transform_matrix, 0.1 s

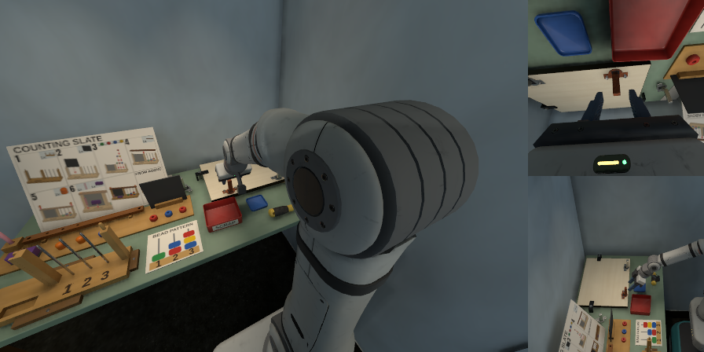R 547 -2 116, 58 1 -81, -1 100 0, 47. Base. Camera 3 113 515, 74 -34 -58, -42 -91 0
matrix: -0.813 -0.012 0.582 0.547 -0.007 1.000 0.011 -0.002 -0.582 0.004 -0.813 0.116; gripper: 0.047
base: 0.000 0.000 0.000

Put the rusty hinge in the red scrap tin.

matrix: -0.814 -0.014 0.580 0.547 -0.009 1.000 0.012 -0.002 -0.580 0.005 -0.814 0.114
